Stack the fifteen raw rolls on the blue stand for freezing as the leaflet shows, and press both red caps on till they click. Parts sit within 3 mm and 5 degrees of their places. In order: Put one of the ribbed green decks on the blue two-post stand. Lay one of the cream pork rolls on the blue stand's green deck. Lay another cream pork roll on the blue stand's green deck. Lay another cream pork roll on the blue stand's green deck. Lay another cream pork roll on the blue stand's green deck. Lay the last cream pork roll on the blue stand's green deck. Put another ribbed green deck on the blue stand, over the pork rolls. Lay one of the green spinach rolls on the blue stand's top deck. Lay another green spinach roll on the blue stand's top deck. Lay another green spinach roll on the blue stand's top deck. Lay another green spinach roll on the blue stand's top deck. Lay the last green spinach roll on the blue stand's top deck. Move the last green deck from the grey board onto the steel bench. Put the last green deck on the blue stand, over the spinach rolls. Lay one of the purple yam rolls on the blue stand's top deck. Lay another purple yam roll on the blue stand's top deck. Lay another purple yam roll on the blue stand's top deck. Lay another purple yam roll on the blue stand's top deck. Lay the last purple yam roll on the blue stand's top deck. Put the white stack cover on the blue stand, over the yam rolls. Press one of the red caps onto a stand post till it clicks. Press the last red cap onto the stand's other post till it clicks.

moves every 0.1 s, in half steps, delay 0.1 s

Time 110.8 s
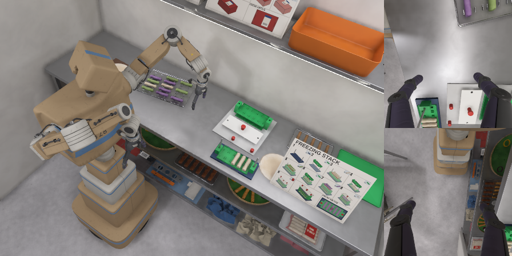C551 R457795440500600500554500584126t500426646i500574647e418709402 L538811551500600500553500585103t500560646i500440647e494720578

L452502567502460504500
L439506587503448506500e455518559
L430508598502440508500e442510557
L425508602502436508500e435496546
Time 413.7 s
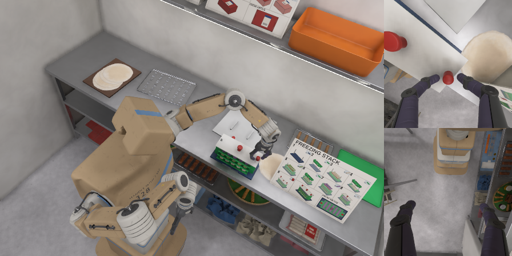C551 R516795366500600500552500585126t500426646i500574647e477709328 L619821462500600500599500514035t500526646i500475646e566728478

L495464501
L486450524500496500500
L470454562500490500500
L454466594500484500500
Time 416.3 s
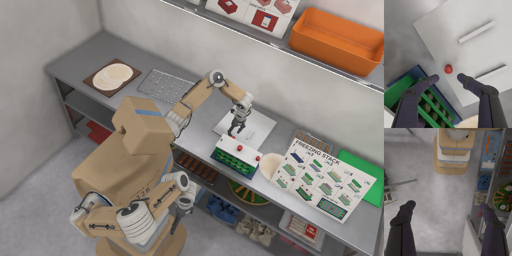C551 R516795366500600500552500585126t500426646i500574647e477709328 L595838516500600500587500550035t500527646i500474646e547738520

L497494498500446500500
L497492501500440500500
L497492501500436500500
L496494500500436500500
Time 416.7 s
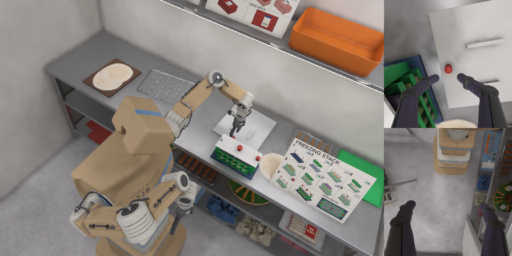C551 R516795366500600500552500585126t500426646i500574647e477709328 L595837516500600500563500577035t500527646i500474646e547740521

L496494500500438500500
L497492501500442500500
L496494500500450500500
L496494500500464500500
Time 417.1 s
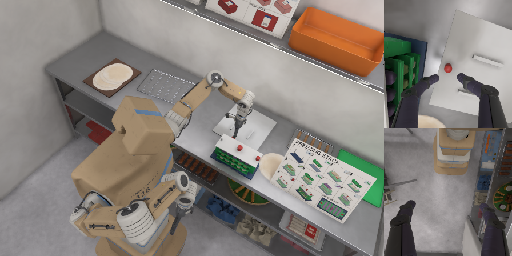C551 R516795366500600500552500585126t500426646i500574647e477709328 L596837516500600500523500597035t500527646i500474646e546743523

L496496500500478500500
L496500500500488500500
L496504500
L496502500
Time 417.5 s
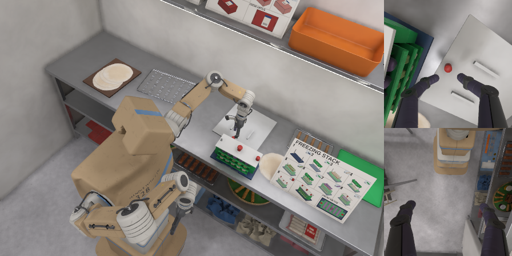C551 R516795366500600500552500585126t500426646i500574647e477709328 L596837516500600500503500600035t500527646i500474646e546745523

L494500499
hold
hold
hold
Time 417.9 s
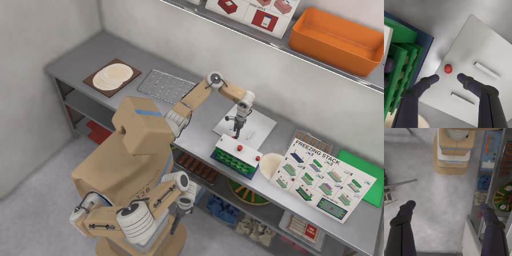C551 R516795366500600500552500585126t500426646i500574647e477709328 L595838516500600500503500600035t500527646i500474646e546745523

hold
hold
L495496501
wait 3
L493514500
L495532501
L495540501
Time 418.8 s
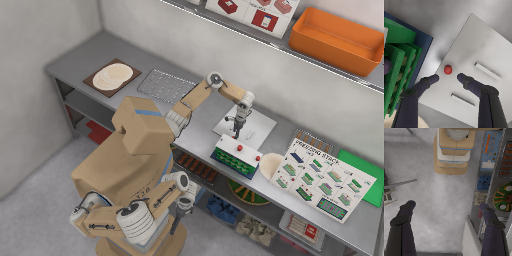C551 R516795366500600500552500585126t500426646i500574647e477709328 L595840516500600500503500600035t500527646i500474646e546746523

L495536501501500498500
L496526500
L496520500
hold
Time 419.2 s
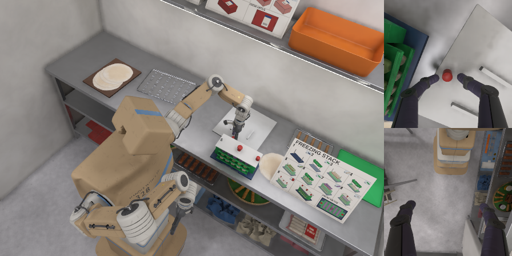C551 R516795366500600500552500585126t500426646i500574647e477709328 L595848516500600500503500600035t500527646i500474646e548751523

hold
L496496500
hold
hold
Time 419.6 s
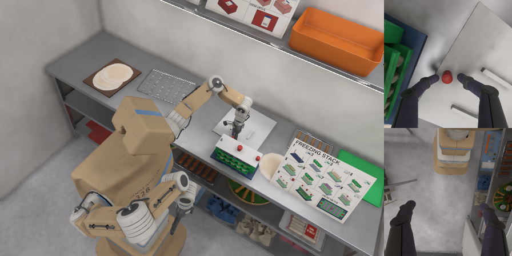C551 R516795366500600500552500585126t500426646i500574647e477709328 L595849516500600500503500600035t500527646i500474646e548752523

Lt500495500i500505500
Lt500489500i500511500
Lt500489500
Lt500495499i500508498
Lt500488495i500519492
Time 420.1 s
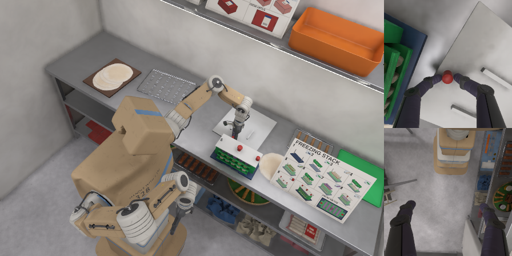C551 R516795366500600500552500585126t500426646i500574647e477709328 L595849517500600500503500600020t500518646i500482646e548752523

Lt500480490i500530485
L494492499t500478489i500531484
L494480499t500478489
L496464500
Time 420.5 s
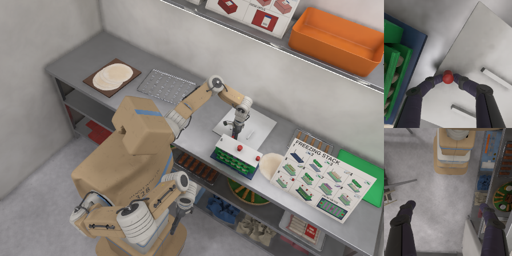C551 R516795366500600500552500585126t500426646i500574647e477709328 L595849516500600500503500600015t500516645i500485645e548752523

L496436500t500484493i500523490
L494410499t500491497i500514495
L489388496t500490497e485426491
L483380490t500487495i500518492e481408482
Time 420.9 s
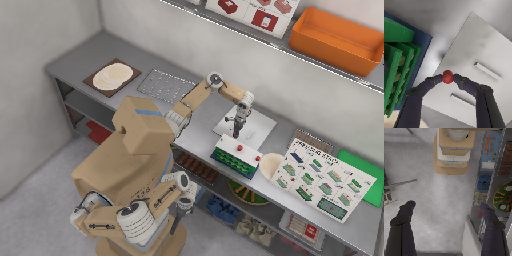C551 R516795366500600500552500585126t500426646i500574647e477709328 L596837516501600500503500600015t500516645i500484645e546745524

L467378473t500484494i500521491e469406482
L450394454t500482492i500525488e458410480
L431422436t500480491i500528486e452434490
L419446424t500478490i500531484e452450495
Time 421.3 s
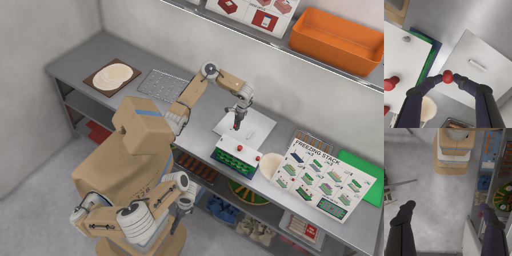C551 R516795366499600500552500585126t500426646i500574647e477709328 L590813511501600501503499600015t500516645i500484645e538726521

L421472425e464464495
L427492431
L451506450
L470512468
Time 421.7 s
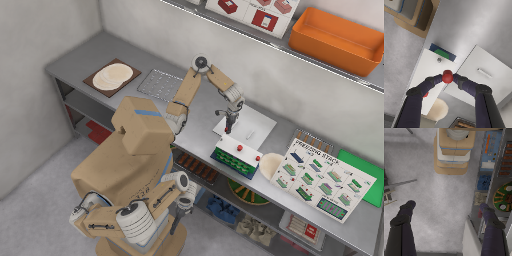C551 R516795366500600500552500585126t500426646i500574647e477709328 L574807496501600501503499600014t500515645i500484645e529718521

L485512486t500482491i500527486
L491510495t500488495i500519492
L495504497t500492497i500513495
L497502498
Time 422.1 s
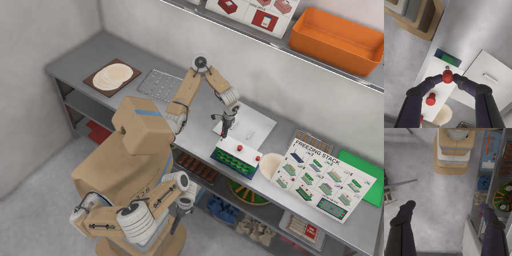C551 R516795366500600500552500585126t500426646i500574647e477709328 L571810492500600500503500600015t500516645i500484645e529719522

hold
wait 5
L498496499
hold
hold
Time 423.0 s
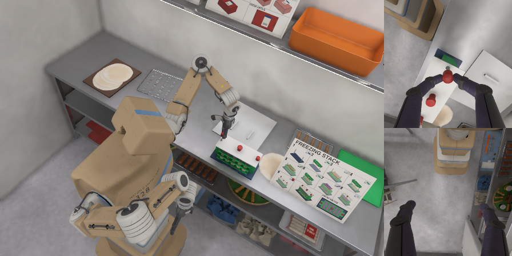C551 R516795366500600500552500585126t500426646i500574647e477709328 L571810492500600500503500600016t500517646i500484646e529720522

L497498498
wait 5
L500514500
L503528499
L500532500
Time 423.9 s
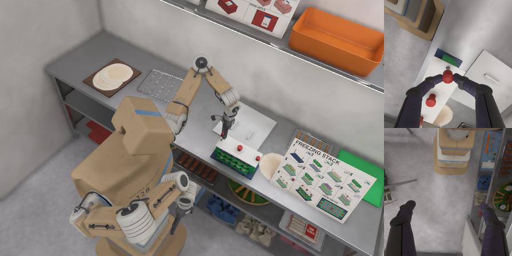C551 R516795366500600500552500585126t500426646i500574647e477709328 L571812492500600500503500600016t500517646i500484646e530721522

L498524499
L496516500
L496512500
L498510499
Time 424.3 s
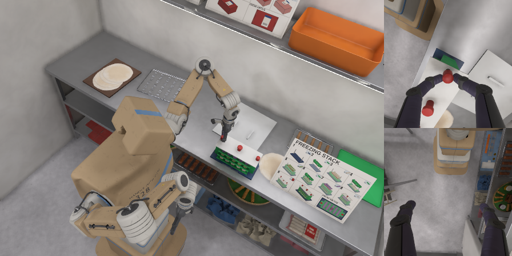C551 R516795366500600500552500585126t500426646i500574647e477709328 L572818492500600500503500600016t500517646i500484646e533724523

L498508499
L497504498
hold
hold
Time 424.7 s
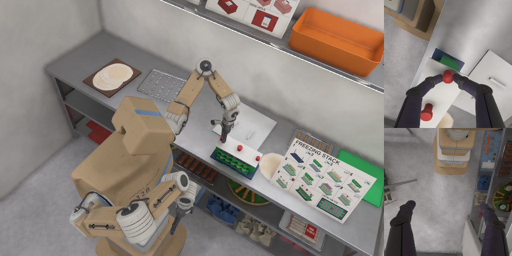C551 R516795366500600500552500585126t500426646i500574647e477709328 L572820492500600500503500600016t500517646i500484646e534726523

hold
L498502499t500487495i500516494
L497506501t500487494i500517493
L496508500t500486494i500518493
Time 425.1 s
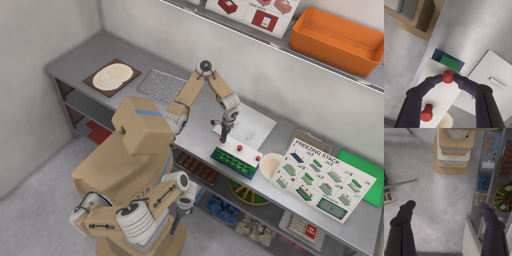C551 R516795366500600500552500585126t500426646i500574647e477709328 L572821492500600500503500600016t500517646i500484646e534726523

L496510500t500485494i500521492
L496514500t500483492i500525489
L496514500t500480490i500528486
L494506499t500477489i500531484
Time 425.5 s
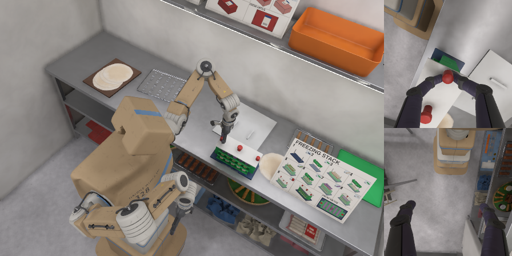C551 R516795366500600500552500585126t500426646i500574647e477709328 L572822492501600500503500600014t500516645i500485645e535727524

L494498499t500475487i500534481
L493492500t500472485i500537478
L491488499
Lt500473485
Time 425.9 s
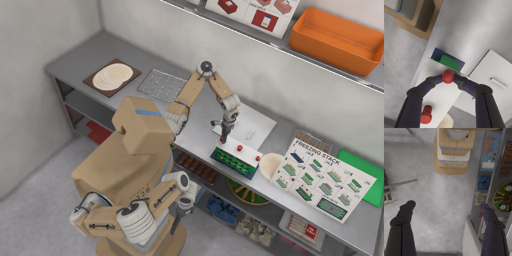C551 R516795367500600500552500585126t500426646i500574647e477709328 L572822492500600500503500600012t500515644i500486645e535727523

L492490498i500538477
hold
hold
L496496500
hold
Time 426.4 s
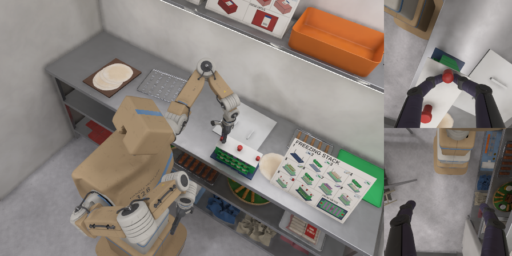C551 R516795366500600500552500585126t500426646i500574647e477709328 L572822492501600500503500600012t500515645i500486645e534726524

hold
hold
L497496501500500500500
hold
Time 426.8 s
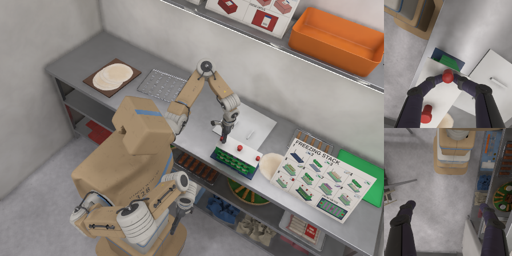C551 R516795366500600500552500585126t500426646i500574647e477709328 L572822492500600500503500600012t500514645i500486645e535727524

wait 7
Lt500485493i500523489
Lt500499499i500503499
Lt500502500i500498500
Lt500504500i500497500
L498498499t500509500i500491500
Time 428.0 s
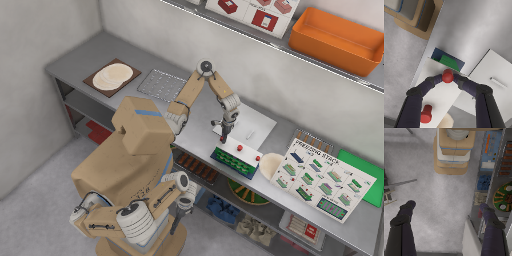C551 R516795366500600500552500585126t500426646i500574647e477709328 L572822492500600500503500600016t500516645i500484646e535727524

Lt500512501i500488501
Lt500509501
Li500495501
Li500498500
